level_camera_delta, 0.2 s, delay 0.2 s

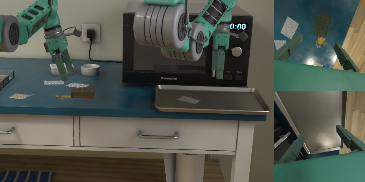R 289 406 1545, 0 100 0, -2 0 -100, 104. L -242 438 1594, 29 96 -1, -3 0 -100, 104. Camera 1425, 1 30 95, 100 -2 0

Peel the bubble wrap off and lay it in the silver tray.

done
